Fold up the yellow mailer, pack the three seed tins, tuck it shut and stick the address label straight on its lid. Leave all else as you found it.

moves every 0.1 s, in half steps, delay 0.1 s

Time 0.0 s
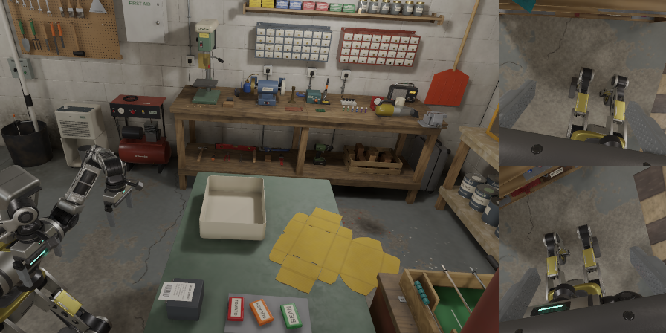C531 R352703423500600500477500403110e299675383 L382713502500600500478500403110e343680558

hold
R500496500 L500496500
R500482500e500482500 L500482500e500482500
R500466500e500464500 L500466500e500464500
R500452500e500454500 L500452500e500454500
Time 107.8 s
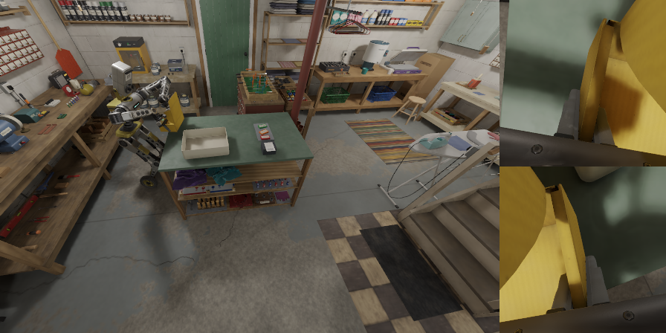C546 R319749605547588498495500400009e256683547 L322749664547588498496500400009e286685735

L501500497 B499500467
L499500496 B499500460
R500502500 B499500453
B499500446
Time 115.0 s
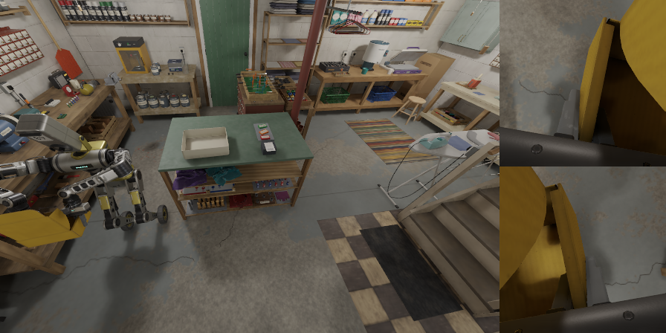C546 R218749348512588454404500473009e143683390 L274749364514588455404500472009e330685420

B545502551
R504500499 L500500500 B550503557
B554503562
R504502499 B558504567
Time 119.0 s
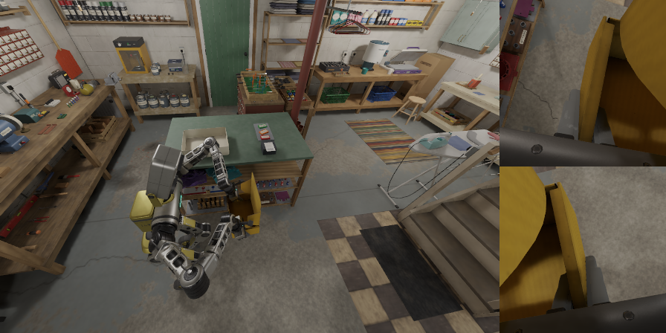C546 R507750359546588508518500402009e457683288 L496749417546588509519500402009e444685477

B532500500
B535500501
B538500501
B541500501
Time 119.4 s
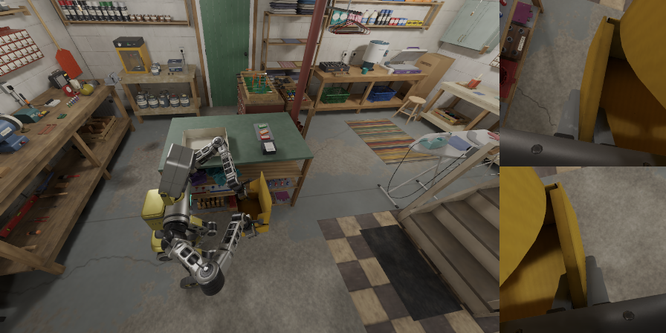C546 R520750361546588508518500402009e470683290 L509749419546588509519500402009e457685479

B545500501
B547500501
B550500501
B552500501
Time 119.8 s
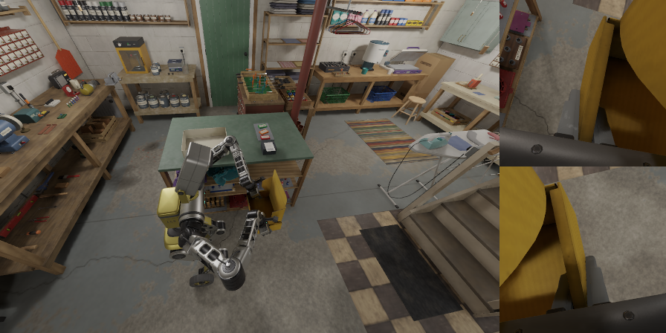C546 R542750366546588509519500402009e494683294 L531749423546588510520500402009e480685484

B555500501
B558500501
B560500501
B562500501
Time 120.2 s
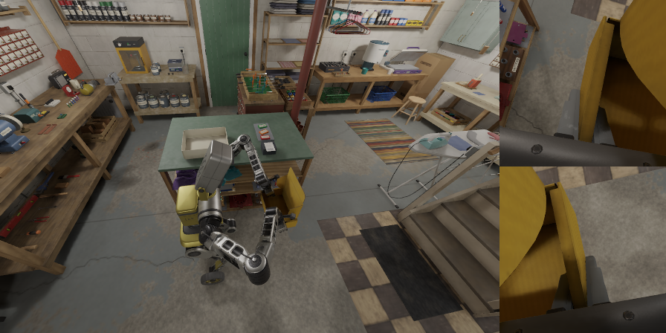C546 R567750370546588509519500402009e519683299 L555749428546588510520500402009e504685488

B564500501
B566500501
B568500501
B570500501
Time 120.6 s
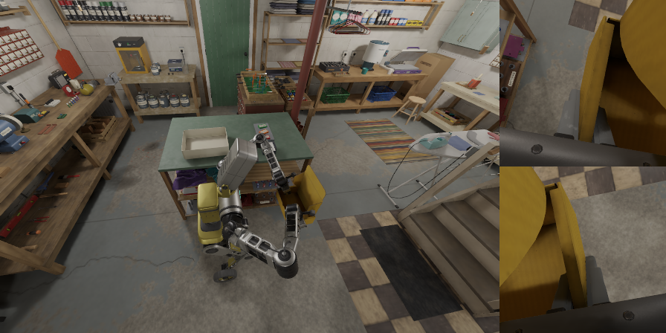C546 R594750376546588509519500402009e547683304 L583749433546588510520500402009e531685493

B571500501
B572500502
B573500502
B575500501
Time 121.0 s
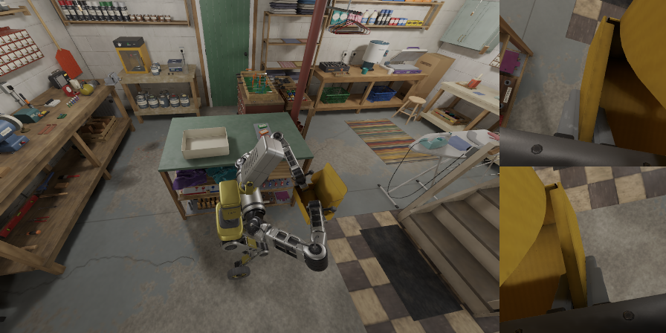C546 R625750382546588509520500402009e578683310 L613749440546588510521500402009e561685499

B576500501
B576500501
B577501502
B577501502
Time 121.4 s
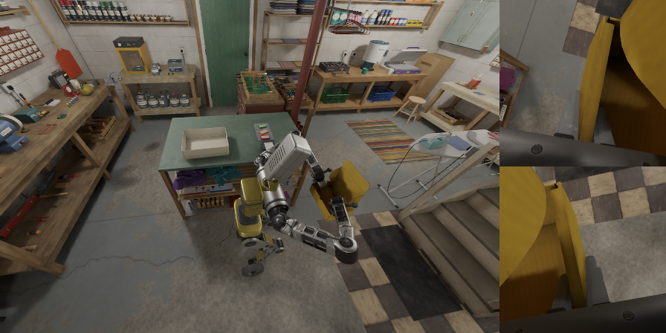C546 R653750388546588509520500402009e602683315 L641749445546588510521500402009e585685504

L502500499 B578500502
B578500501
B578500501
B577500501
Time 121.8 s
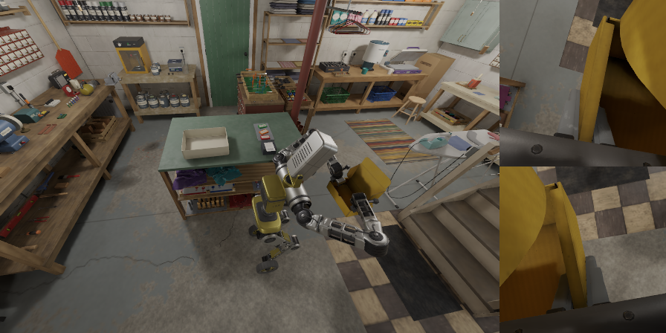C546 R690750396546588509521500402009e644683324 L678749453546588510521501402009e626685512

B577500502
R498500501 B576500502
B576500501
B575500501
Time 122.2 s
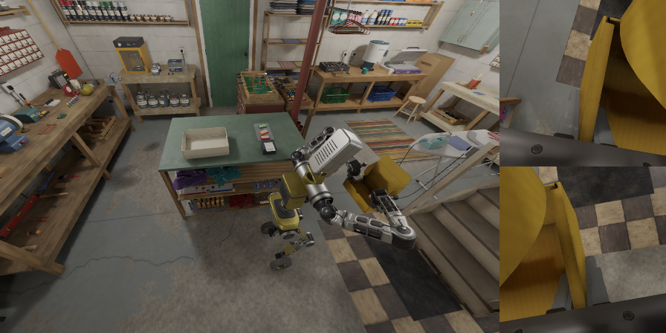C546 R722750403546588510521500402009e676683330 L710749460546588511522501402009e658685519

B574500501
B572500501
B571500501
B570500502
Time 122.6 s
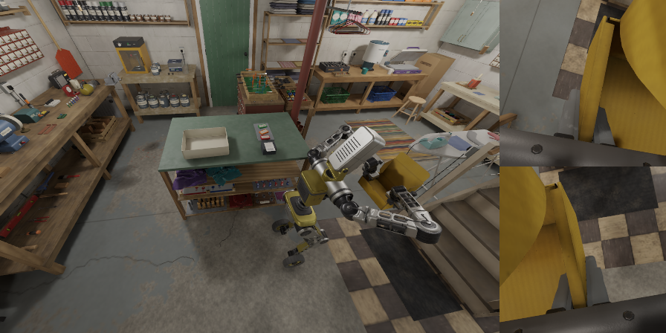C546 R753750409546588510521500402009e707683337 L741749467546588511522501402009e688685526

B569500502
B567500501
B564500501
B562500501
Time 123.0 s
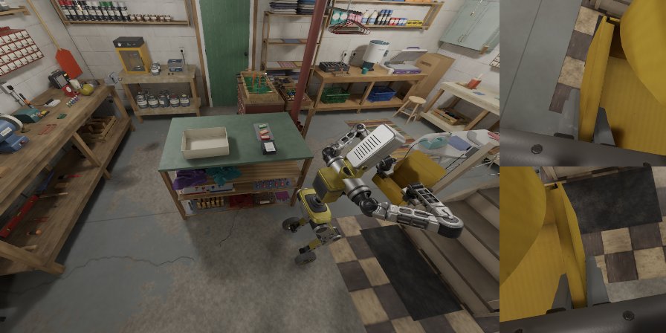C546 R782750416546588510522500402009e736683343 L769749473545588511522501403009e716685532

B560500501
B558500501
B556500501
B553500501
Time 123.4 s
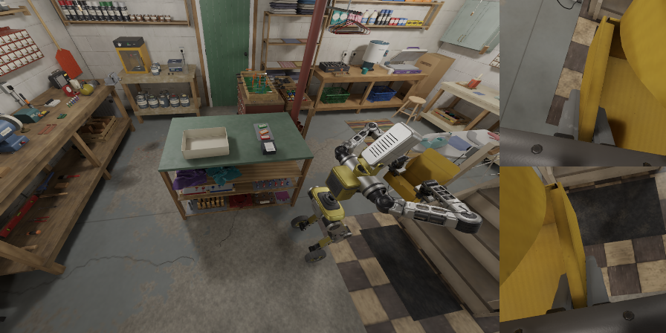C546 R803750421546588510522500402009e755683347 L790749478545588511523501403009e734685536

B550500501
B548500501
B545500501
B542500501
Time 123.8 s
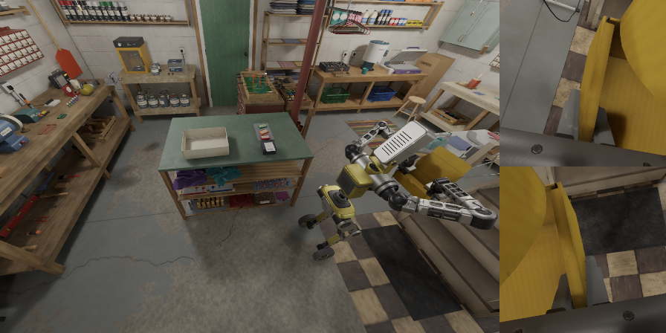C546 R827750426546588510522500403009e782683353 L814749483545588511523501403009e760685542

B539500501
B536500501
B532500500
B529500500
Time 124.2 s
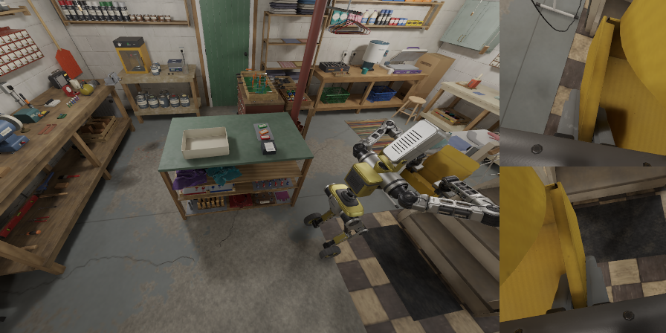C546 R841750429546588510522500403009e794683356 L827749486545588511523501403009e772685544

B526500500
B523500501
B519500501
B515500500
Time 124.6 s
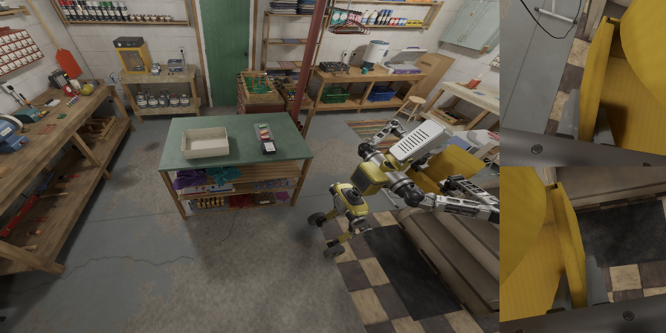C546 R851750432546588510523500403009e805683358 L838749489545588511523501403009e783685547

B512500500
B509500500
B505500500
hold
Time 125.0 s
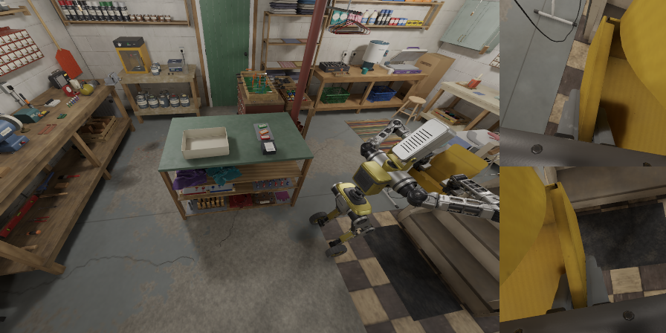C546 R856750433546588510523500403009e811683360 L842749490545588511523501403009e789685548

hold
hold
hold
hold
B501500496
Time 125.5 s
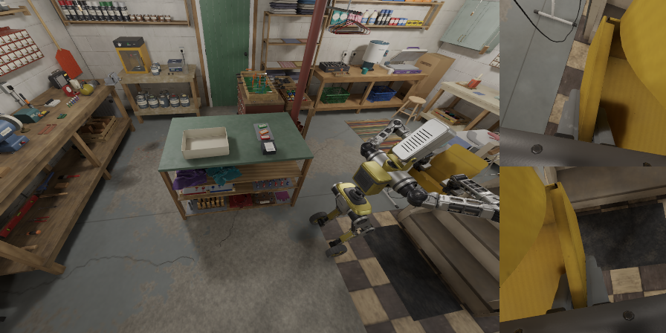C546 R856750433546588510523500403009e811683360 L842749490545588511523501403009e789685548

B502500489
B503500482
B504500476
L501500497 B505500470
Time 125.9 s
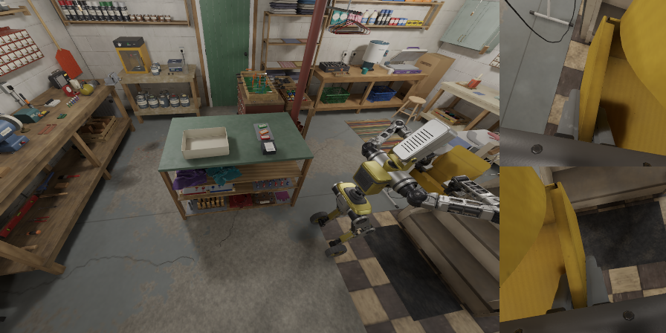C546 R856750427546588508518500402009e807683356 L845749485546588509519500402009e794685545

R500500500 B506500463
B508500457
B509499451
L501500497 B509499446
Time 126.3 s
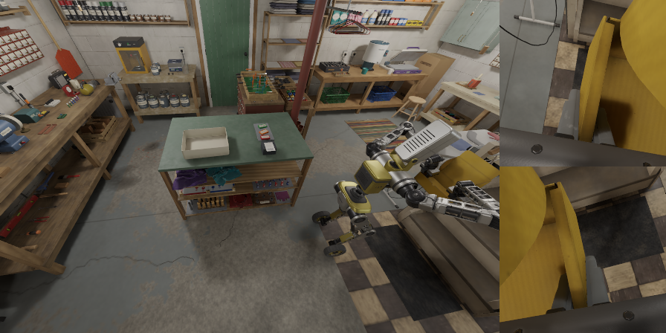C546 R855750412547588502506500400009e798683348 L851749471547588503506500400009e809685537

B510499441
R498500501 B511500436
B512500432
R498500501 B512499428
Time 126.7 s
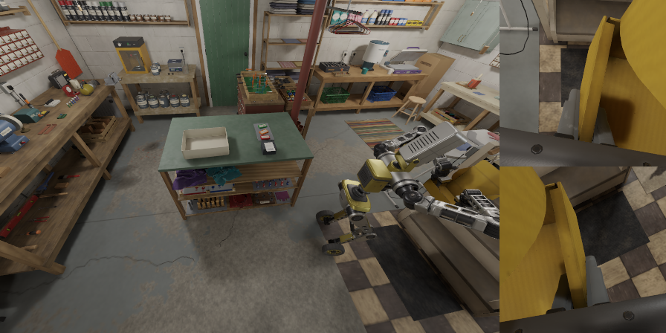C546 R851750393547588495489500401009e786684340 L857749452547588496490501401009e823685526

R498498501500502500500 B513499424
B513499421
R501500502 L501500497 B514499419
B514499417
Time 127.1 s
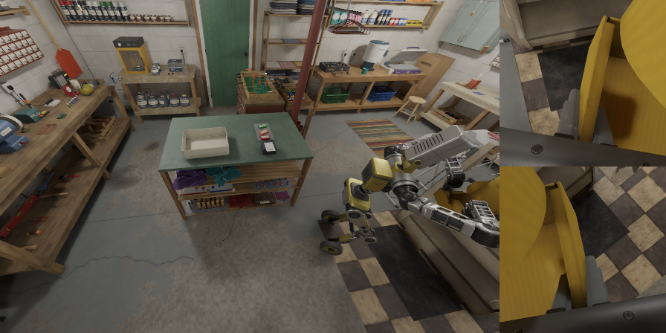C546 R837750365544588483464499407009e759683330 L859749420544588484464500407009e847685498

R500500500 B515499415
B515499414
B515499414
B515499414
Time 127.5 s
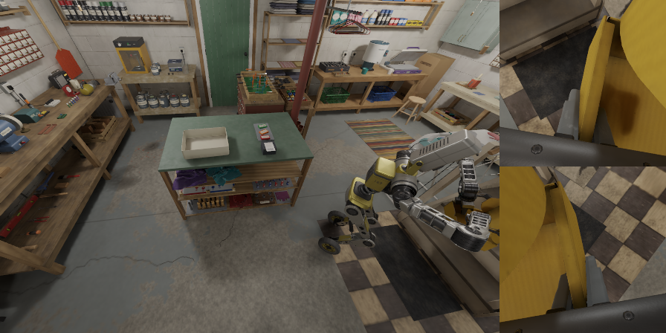C546 R818750342538588472441500419009e734684328 L853749389538588473442501419009e861685468

B515498415
B514498416
B514499418
B513499420
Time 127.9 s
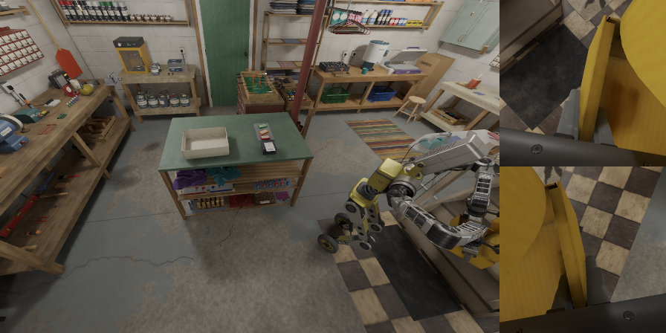C546 R794750324530588464423500436009e709684332 L839749361531588465423501436009e867685435

B513499422
R501500502 B513499425
B512500429
B511500434
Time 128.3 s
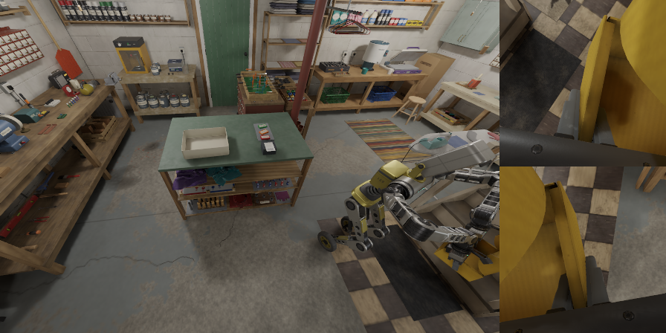C546 R772750315522588458412500453009e693684338 L824749342523588459412501452009e867685413

B511499438
B510499443
R503500501 B509500448
L501498502 B508500453
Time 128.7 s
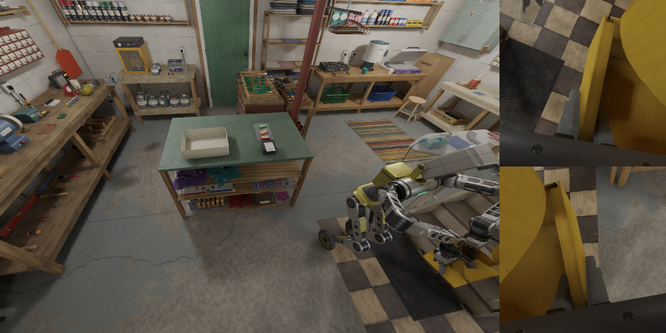C546 R749750310513588455404500472009e674684350 L805749327514588456404501471009e860685384

B507500459
B506500466
R503500501500500500500 B505500472
B504500478
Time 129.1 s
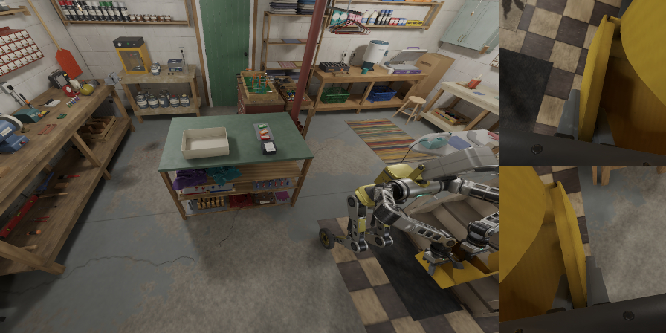C546 R737750310508588454402500482009e666683357 L795749320509588454402500481009e855685371

B502500485
R504500499 B501500492
B499500498
R503500501 L500500500 B496500500
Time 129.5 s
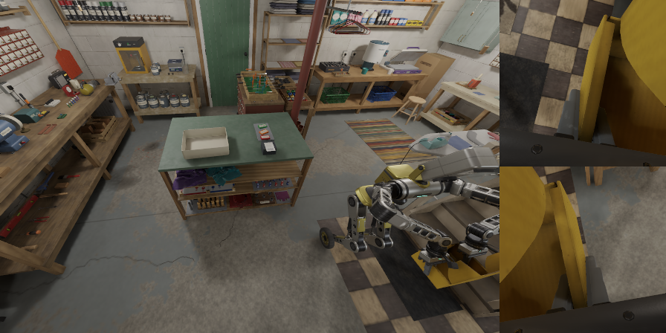C546 R733750310507588454401500485009e664683359 L791749319508588454401501484009e853685368

R503500501500500500500 B490500500
B483500500
B476500500
B471500500
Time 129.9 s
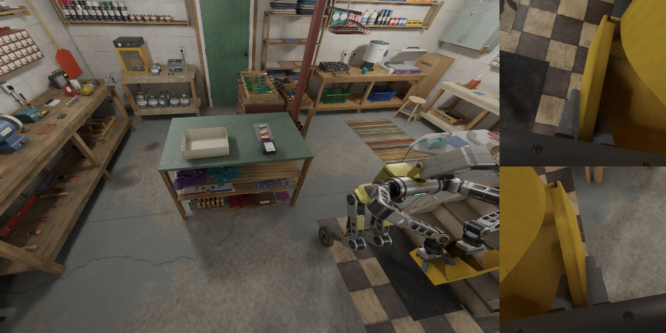C546 R733750316507588454401500484009e663683366 L791749325508588454401500483009e852685375

B465500500
B460500500
B455500500
B450500500
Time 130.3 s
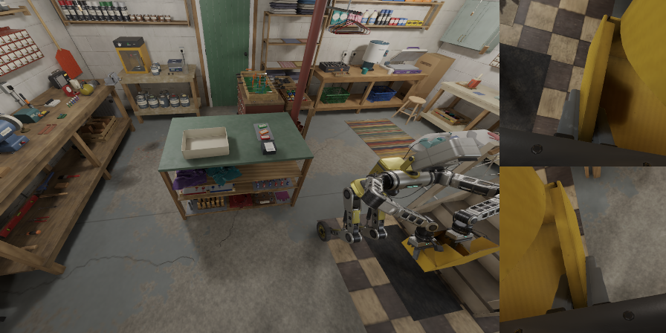C546 R730750332507588454401500484009e661683382 L788749342508588454401500483009e850685391

B446500500
B442500500
B438500500
B435500500
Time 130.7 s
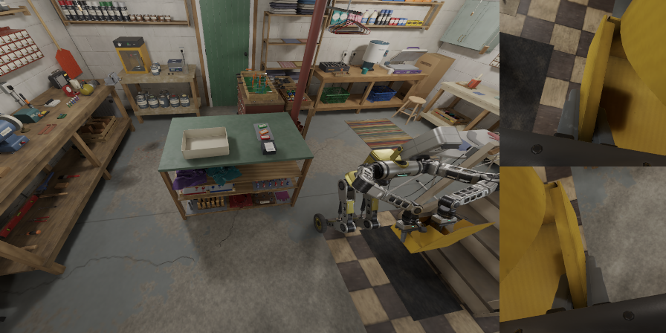C546 R727750353507588454401500484009e658683400 L785749363508588454401500483009e847685409

B432500499
B430500499
B428500500
B426500500
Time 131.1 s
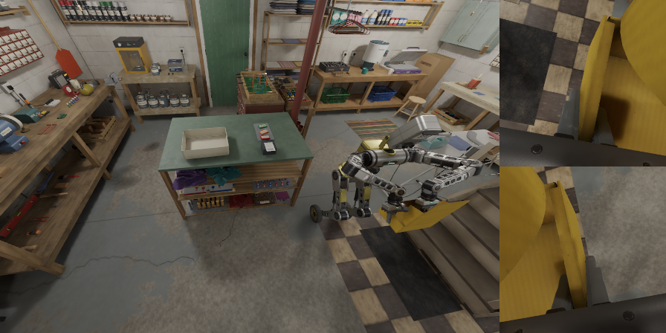C546 R723750383507588454401500485009e654683429 L781749392508588454401500484009e843685437

B425500500
B425500500
B426500500
B426500500
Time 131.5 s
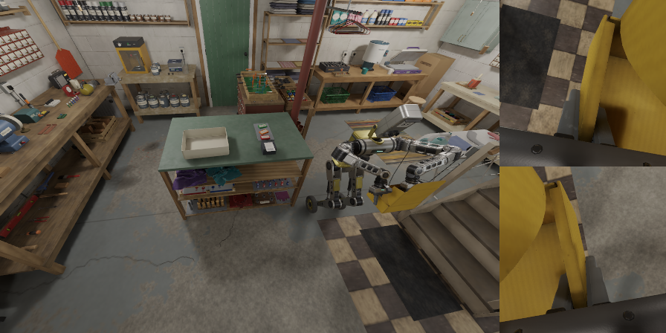C546 R717750418507588454401500485009e648683468 L776749428508588454401500484009e837685477

B427500500
B429500500
B431500500
B434500500
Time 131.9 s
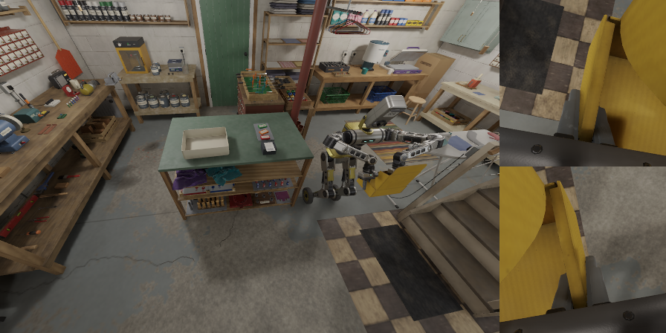C546 R713750449507588454401500485009e644683499 L771749458508588454401500484009e833685507

B437500500
B440500500
B444500500
B448500500
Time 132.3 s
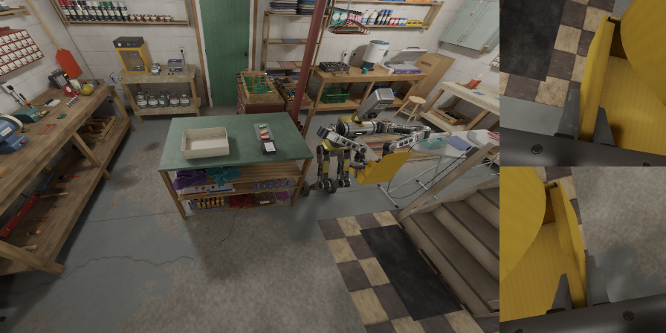C546 R710750472507588453401500485009e641683519 L768749481508588454401500484009e830685527

B453500500
B458500500
B463500500
B469500500
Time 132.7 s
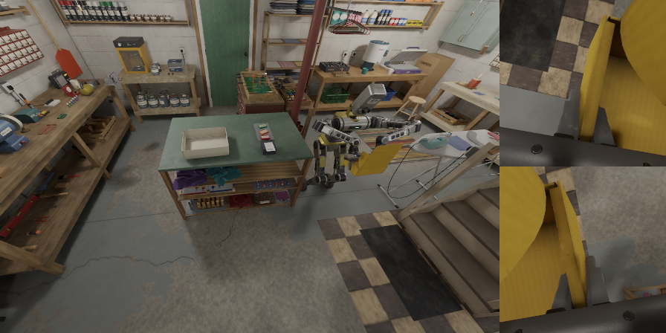C546 R707750493507588453401500485009e637683543 L765749502508588454401500484009e826685552

B475500500
B481500500
B486500500
B492500500
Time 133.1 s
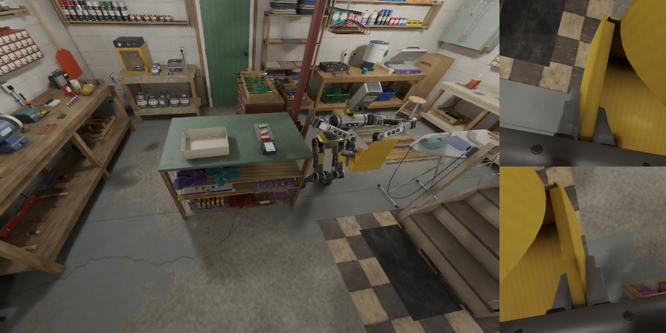C546 R705750501507588453401500485009e636683550 L763749511508588454401500484009e825685559

B497500498
B500500491
B499500480
R498500501 L496498501 B498500468
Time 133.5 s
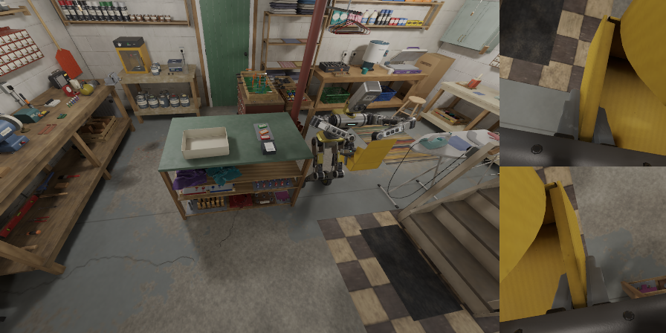C546 R702750503506588453401500487009e634683555 L760749511507588454401500486009e823685559

B497500458
B497500449
L497500499 B496500441
B496500434
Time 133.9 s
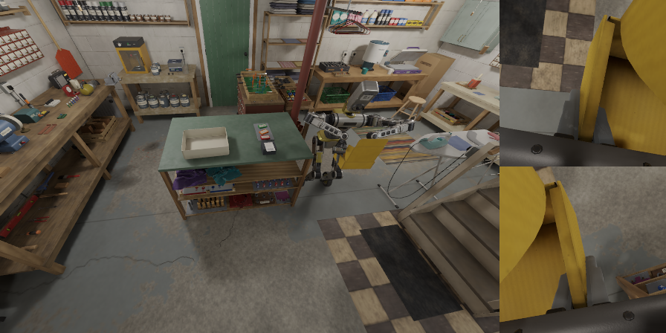C546 R684750511499588453400500502009e624684572 L743749510500588453400500501009e812685547

B495500428
R501500502 B495500423
B495501421
B495501420
